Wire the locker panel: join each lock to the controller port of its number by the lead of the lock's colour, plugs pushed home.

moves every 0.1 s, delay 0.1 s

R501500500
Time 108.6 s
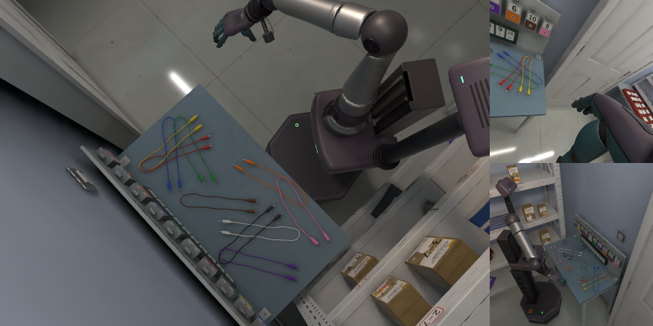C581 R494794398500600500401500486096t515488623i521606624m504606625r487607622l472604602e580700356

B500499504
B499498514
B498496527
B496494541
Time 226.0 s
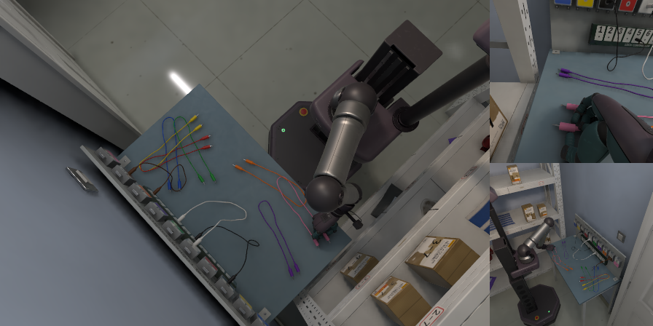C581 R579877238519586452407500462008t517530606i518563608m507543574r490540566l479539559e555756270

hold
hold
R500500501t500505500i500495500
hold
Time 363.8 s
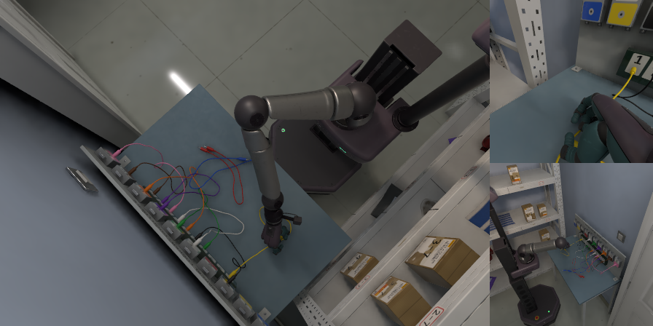C581 R539868231546586477454500411008t518530606i518564608m506543574r490540566l478539560e506762328

hold
R501500500
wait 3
R491497511500504500500
R481495522500509500500
R474497529500512500500
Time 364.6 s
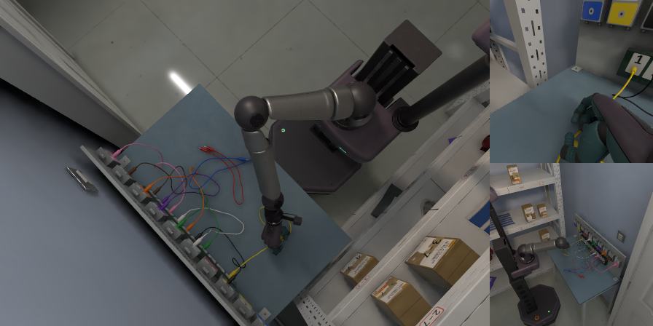C581 R538868232545586476453500412008t518530606i518564608m506543574r490540566l478539560e506762331

R474500530500512500500
R481502521
R489502513
R496501505500502500500
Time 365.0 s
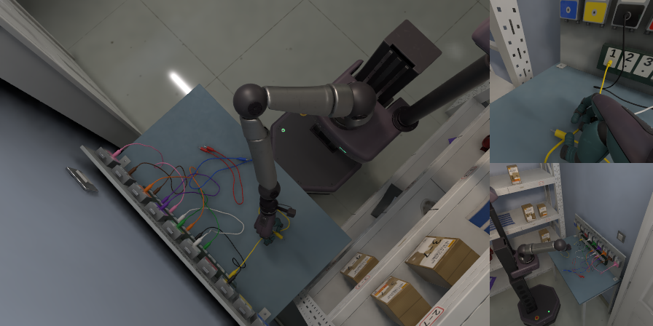C581 R530868240542586471443500418008t518530606i518564608m506543574r490540566l478539560e505761338

hold
hold
hold
hold
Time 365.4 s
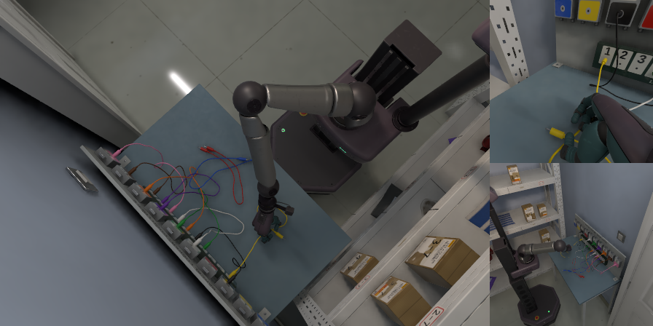C581 R529868241542586470442500419008t518530606i518564608m506543574r490540566l478539560e505761338

R508509498500502500500
R514517495500504500500e496518488
R516524495500504500500e495525486
R512524496e495526490
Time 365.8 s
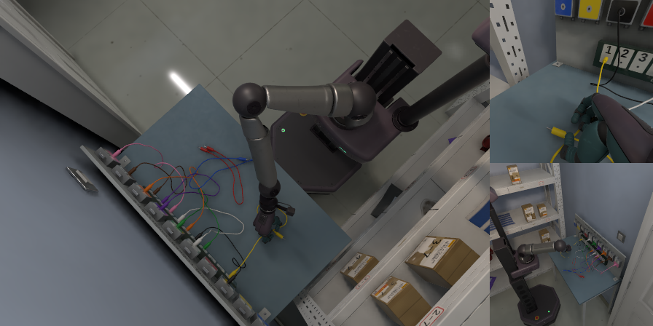C581 R532871240542586469440500420008t518530606i518564608m506543574r490540566l478539560e504765336

R506518498e497518492
hold
hold
hold
